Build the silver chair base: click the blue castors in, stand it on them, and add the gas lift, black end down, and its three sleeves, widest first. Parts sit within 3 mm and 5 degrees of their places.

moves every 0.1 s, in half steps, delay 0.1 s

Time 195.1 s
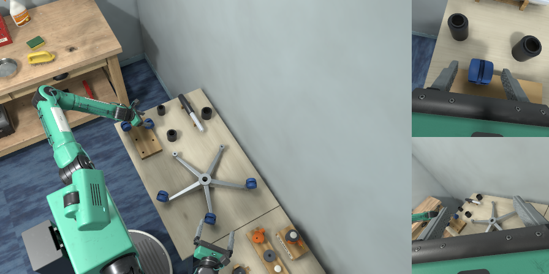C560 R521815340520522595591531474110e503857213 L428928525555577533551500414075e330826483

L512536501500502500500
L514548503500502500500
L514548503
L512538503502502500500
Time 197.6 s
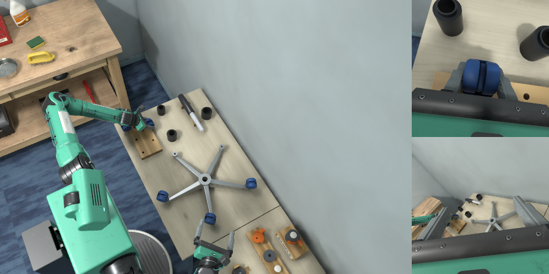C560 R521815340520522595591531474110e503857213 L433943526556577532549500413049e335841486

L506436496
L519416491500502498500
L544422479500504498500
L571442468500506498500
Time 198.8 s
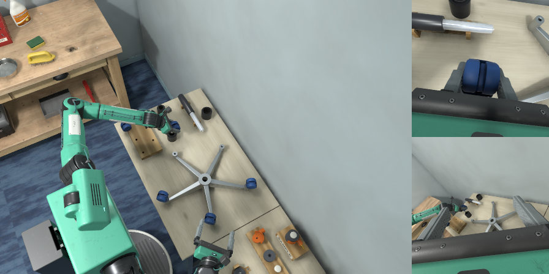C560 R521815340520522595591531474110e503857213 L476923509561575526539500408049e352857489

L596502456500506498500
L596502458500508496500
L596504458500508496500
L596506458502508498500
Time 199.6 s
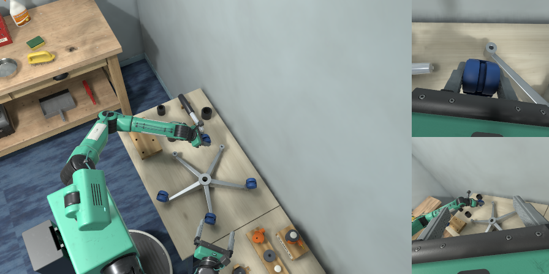C560 R521815340520522595591531474110e503857213 L519926490565573520529500404049e390876485

L513500493
hold
L498498500
hold
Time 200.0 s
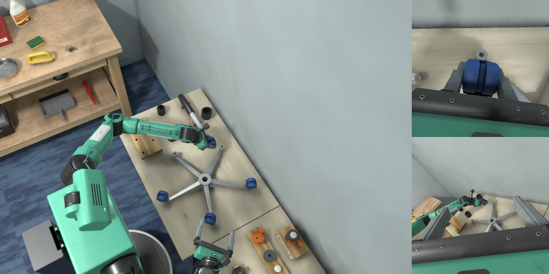C560 R521815340520522595591531474110e503857213 L524927488566573519527500404049e395877484

hold
hold
L496498502
hold
hold
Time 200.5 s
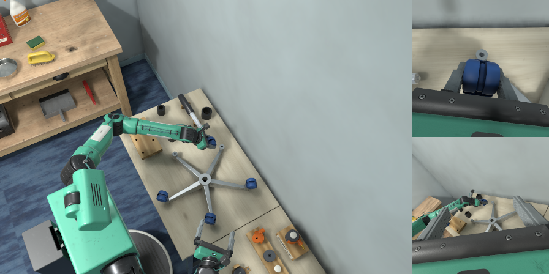C560 R521815340520522595591531474110e503857213 L524927488566573519527500404049e395877484

hold
L510498503
L524498506
L545498510
L563500513502500500500
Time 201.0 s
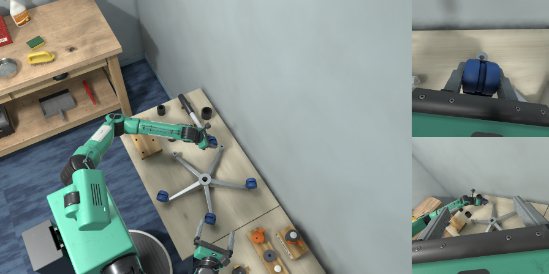C560 R521815340520522595591531474110e503857213 L527927489566573519527500404049e398878483

L569502516
L561504515
L543508509
L526510506
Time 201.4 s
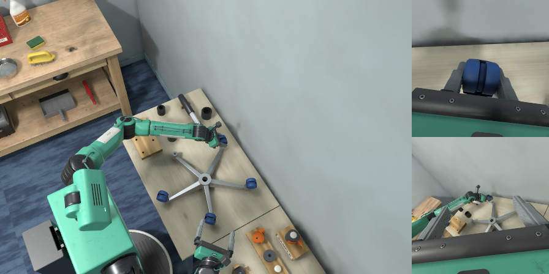C560 R522815340520522595591531474110e503857213 L541929492566573519527501404049e412877479

L510512503
L500512502
L498516500
L498518500
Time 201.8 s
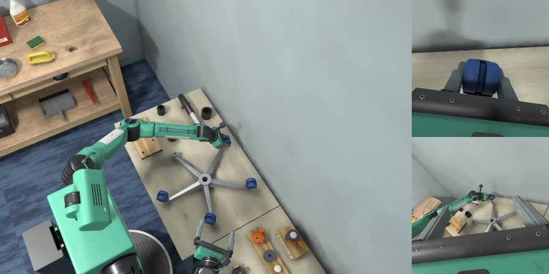C560 R521815340520522595591531474110e503857213 L545932493566573519527501404049e416878477

hold
L496504500
hold
hold
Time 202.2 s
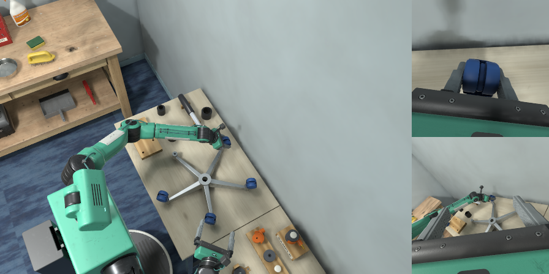C560 R521815340520522595591531474110e503857213 L545934493566573519527501404049e417879476

hold
L498500502
L498506502
L496508500
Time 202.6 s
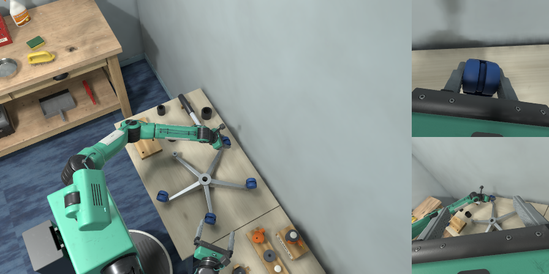C560 R521815340520522595591531474110e503857213 L545935493566573519527501404049e417879476

L496510500
L496508500
L496508500
L496508500
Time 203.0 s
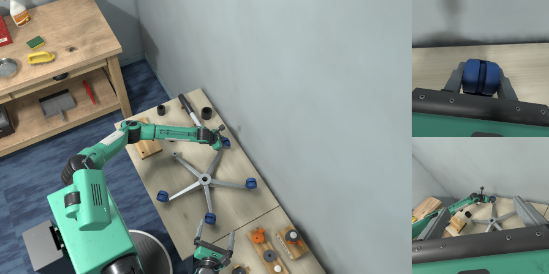C560 R521815340520522595591531474110e503857213 L545937493566573519527501404049e417880475

L494512500
L494516500
L492522499
L492526499
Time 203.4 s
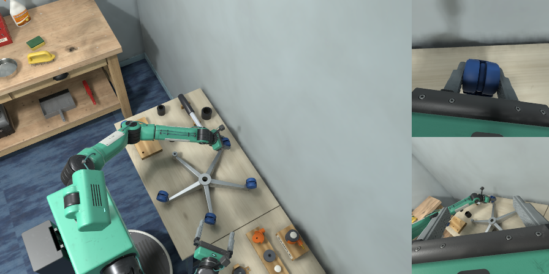C560 R521815340520522595591531474110e503857213 L545937493567572520527501404049e417880475

L490530499
L488536497
L486540497
L498500502500500500500
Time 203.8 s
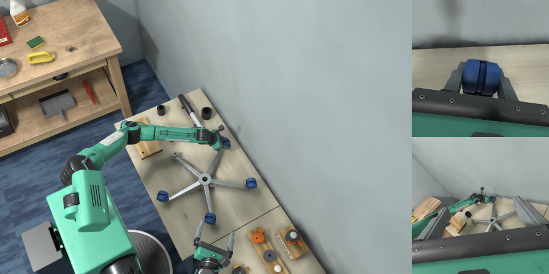C560 R521815340520522595591531474110e503857213 L546938493568571520527501404050e417881475

R500500504 L496500502500500504500
hold
hold
L496500502
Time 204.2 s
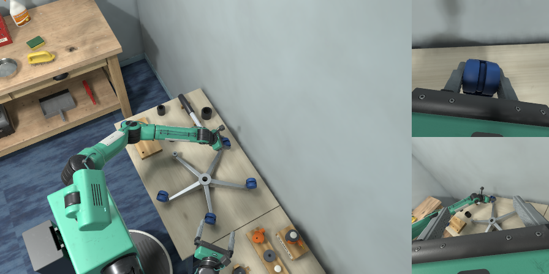C560 R522815340520522595591531474110e503857213 L546938493567572520527501404049e417880475

hold
hold
L494498500500500504500
L494496500
L494494500
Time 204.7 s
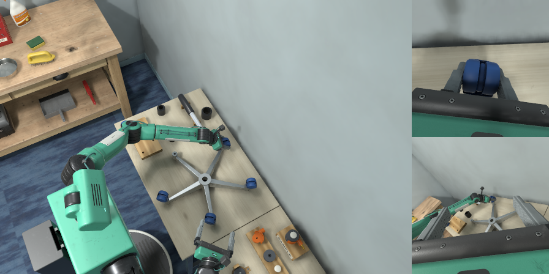C560 R521815340520522595591531474110e503857213 L545938493566573519527501404049e417880475

L494490500
L496490500
hold
hold
L498492500500500498521
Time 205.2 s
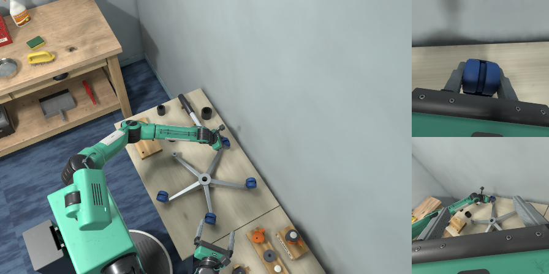C560 R521815340520522595591531474110e503857213 L545938493565573519527501404049e417880475

L498496500
hold
L496500498
L494486498
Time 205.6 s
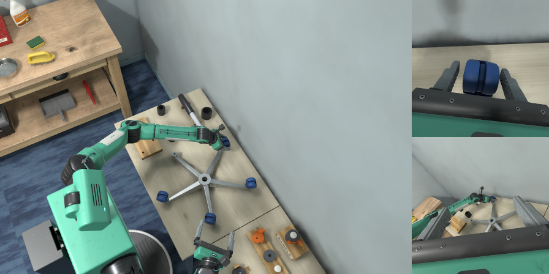C560 R521815340520522595591531474110e503857213 L545937493566573519527501404070e417880475

L488468499
L476442498
L460424497500500500505
L431438505500498502500
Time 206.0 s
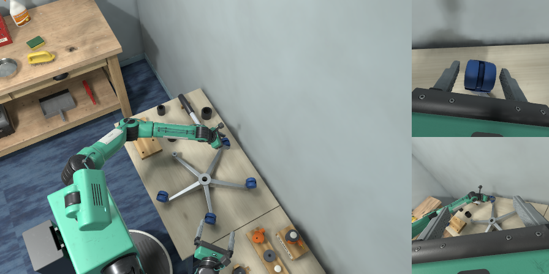C560 R521815340520522595591531474110e503857213 L543930493566573519527501404070e413877478

L407464513498496504500
L394486518498494504500
L392496519498494502500
L392502519498496502500
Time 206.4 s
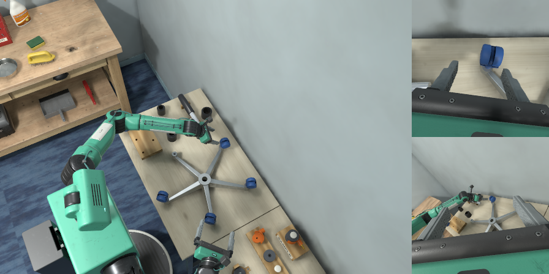C560 R521815340520522595591531474110e503857213 L524921495564574521530501405075e396873486

L392500519498496504500
L392500519498494504500
L392502519498494504500
L390502519498494504500
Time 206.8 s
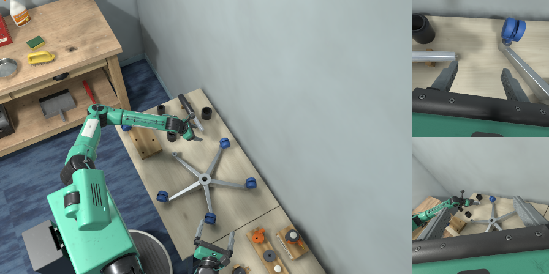C560 R521815340520522595591531474110e503857213 L501921499562575523534500406075e374867490

L392500519498496504500
L392498519500496504500
L394498518500494504500
L394500518498494504500
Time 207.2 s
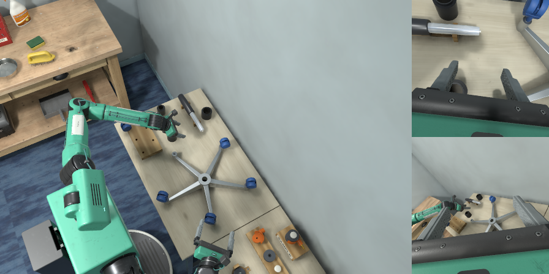C560 R521815340520522595591531474110e503857213 L477921504559577524538500407075e354856490

L394500520498494504500
L394500520
L392500517498496502500
L392500517498494504500
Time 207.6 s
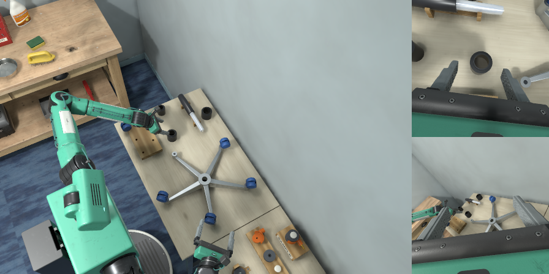C560 R521815340520522595591531474110e503857213 L453921508556579526542500409075e338840487

L394498520498494504500
L394500518498494504500
L394504518500494504500
L394508518500496504500
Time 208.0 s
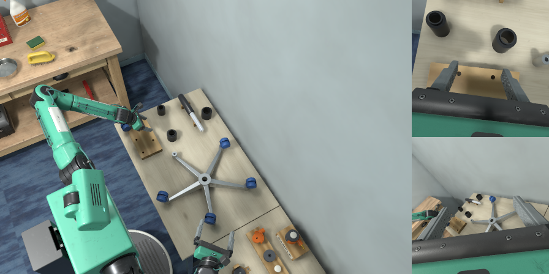C560 R521815340520522595591531474110e503857213 L430921513553581527546500411075e327822482

L394512518498494504500
L398516518
L408518517500496502500
L431516513500496502500
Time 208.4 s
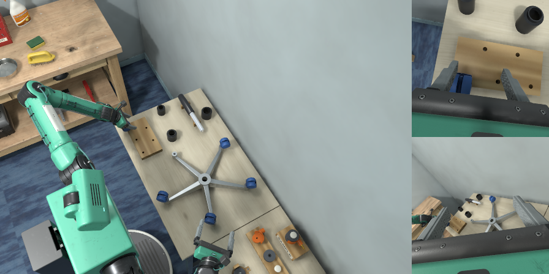C560 R521815340520522595591531474110e503857213 L407924517550582528549500413075e322809476

L457510505
L480504502500498502500
L492500499
hold
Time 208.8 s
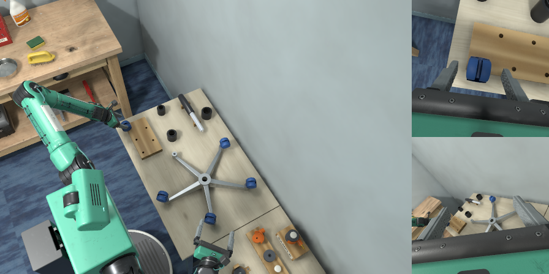C560 R521815340520522595591531474110e503857213 L396927519548583529551500414075e320807474

L500498498
L500500498
L502510500
L504522500500502500500
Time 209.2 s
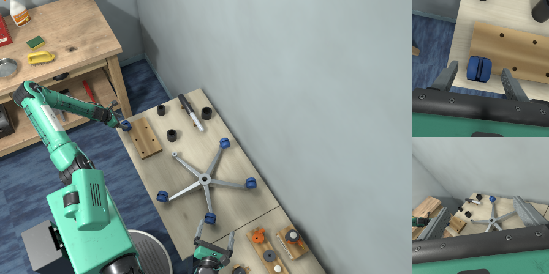C560 R521815340520522595591531474110e503857213 L396927519548583529551500414075e320807474

L508538503
L512550505500502500500
L512550505
L510540505
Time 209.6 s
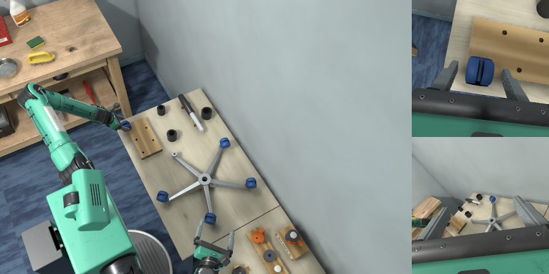C560 R521815340520522595591531474110e503857213 L398935520548583528550500413075e322815477

L506528502
L504520500
L502510500
L500502498
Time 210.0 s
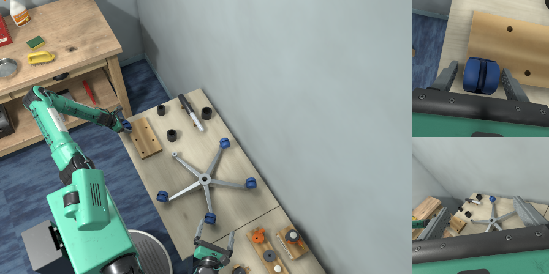C560 R521815340520522595591531474110e503857213 L400943521548583528550500413075e323823479

hold
L500498498500500500461
L498498498
hold
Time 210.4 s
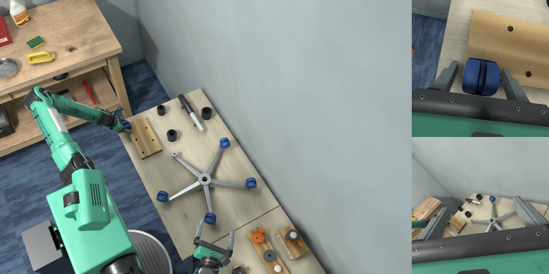C560 R521815340520522595591531474110e503857213 L400943521548583528550500413065e324823479

hold
hold
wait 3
L500498496
hold
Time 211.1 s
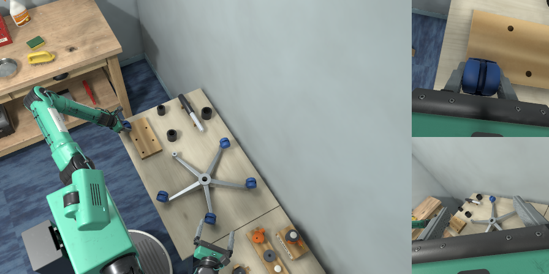C560 R521815340520522595591531474110e503857213 L400943521548583528550500413049e324823479

hold
L500498498
hold
hold
L498484498
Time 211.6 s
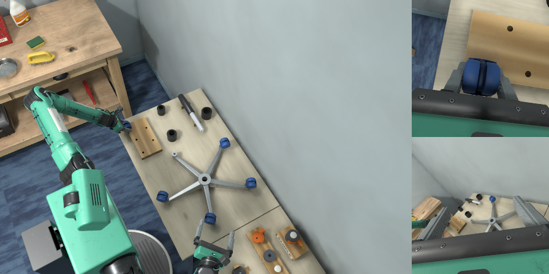C560 R521815340520522595591531474110e503857213 L400943521548583528550500413049e323823479

L500466496
L504440494
L517422491e499440490
L547436488e510468501
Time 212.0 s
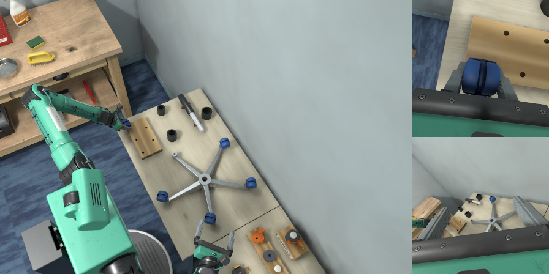C560 R521815341520522595591531474110e503857213 L401936521548583528550500413049e323817478

L578462482498500500500e513508511
L592484477498500502500
L598494474
L593498465500500500500
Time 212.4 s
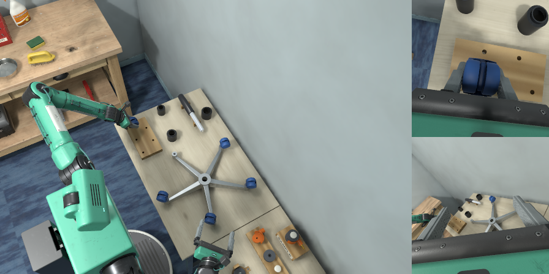C560 R521815340520522595591531474110e503857213 L416927517547584527550500413049e326817480

L588496453500500500500
L581496440500500502500
L572498430
L561500421500498500500
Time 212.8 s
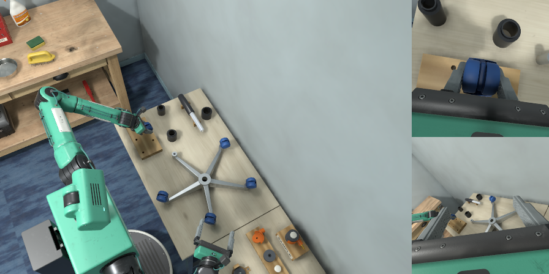C560 R521815340520522595591531474110e503857213 L436927507546585527550500413049e331831485

L553500412498498502500
L548500408
L542500407
L537500411
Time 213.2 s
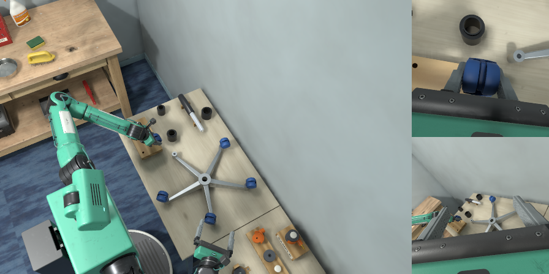C560 R521815340520522595591531474110e503857213 L448928489545585526551500414049e339844487

L535500419498500502500
L527500440
L517500461
L506500480
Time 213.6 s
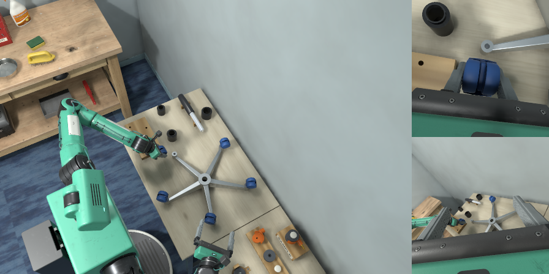C560 R521815340520522595591531474110e503857213 L456928472544586526551500414049e347856488

hold
hold
hold
hold
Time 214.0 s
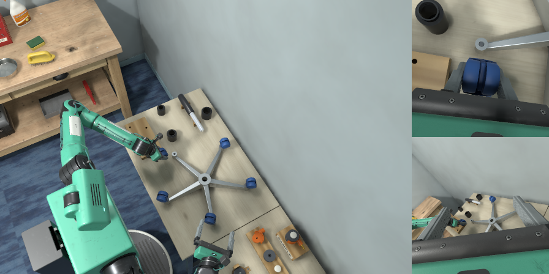C560 R521815340520522595591531474110e503857213 L457928469544586526551500414049e348858488

hold
L510498505
L523498514
L538502523502500502500
L546508530
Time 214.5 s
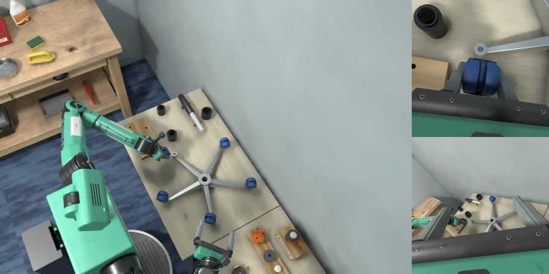C560 R521815340520522595591531474110e503857213 L461928471544586526551500414049e350859488

L538510525
L525510516
L509512507
L500514500
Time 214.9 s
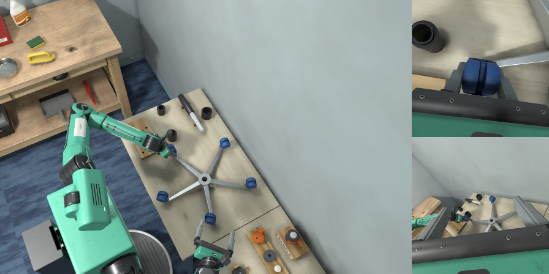C560 R521815340520522595591531474110e503857213 L469931476543586526551501414049e357864488

L498516500
L498518500
hold
hold
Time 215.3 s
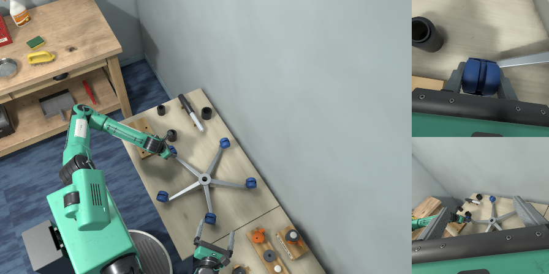C560 R521815340520522595591531474110e503857213 L469935476543586526551501414049e357866487

L498498498
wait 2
L498502500
L498508500
L498510500
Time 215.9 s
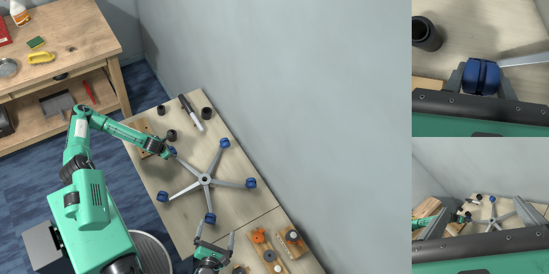C560 R521815340520522595591531474110e503857213 L469936476543586526551501414049e357866487

L498508500
L500508500
L500508500
L500508500
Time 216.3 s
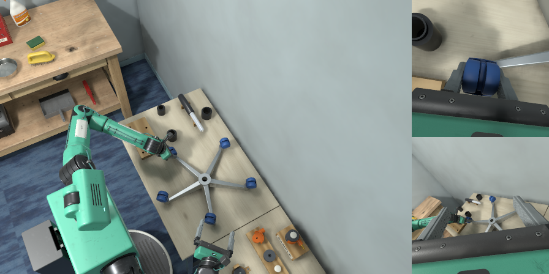C560 R521815340520522595591531474110e503857213 L469938476543586526551501414049e358868487

L500512500
L500516500
L502522502
L502526502
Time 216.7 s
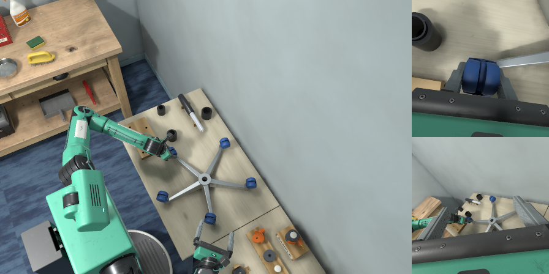C560 R521815340520522595591531474110e503857213 L469938476544586527551501414049e358868487

L502528502
L500500502500500500500
L500502500500500502500
L500502500
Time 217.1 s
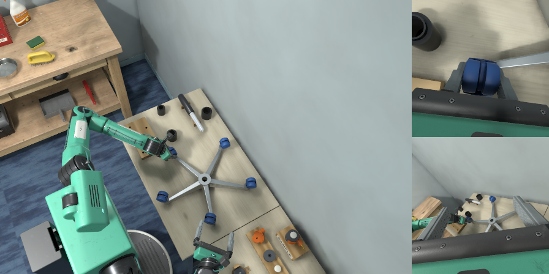C560 R521815340520522595591531474110e503857213 L469939476544586527551500414049e358868487

hold
hold
hold
L498498498500500502500
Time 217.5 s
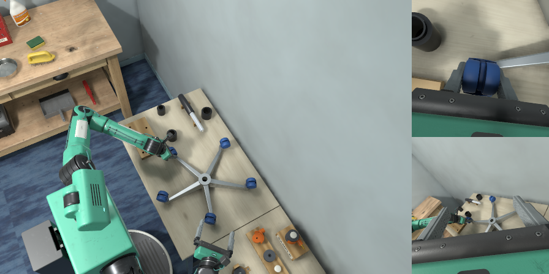C560 R521815340520522595591531474110e503857213 L469939477544586527551501414049e358868487

L498496498
L498492498
hold
L498490498
